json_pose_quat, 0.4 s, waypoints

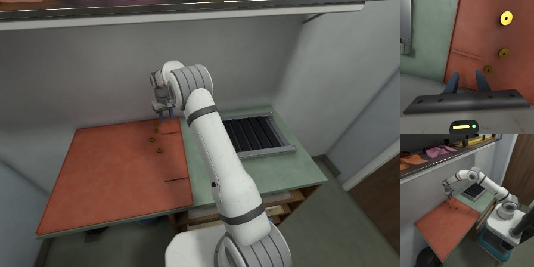R 713 175 898, -1 0 -100, -37 93 0, 40. Base. Camera 2 135 1519, 67 -13 -73, -19 -98 0
{"arm": {"position": [0.713, 0.175, 0.898], "rotation": [0.003, 0.187, -0.982, 0.000], "gripper": 0.040}, "base": [0.000, 0.000, 0.000]}

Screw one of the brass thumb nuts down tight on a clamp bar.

{"arm": {"position": [0.757, 0.239, 0.879], "rotation": [0.000, 0.132, -0.991, -0.002]}}
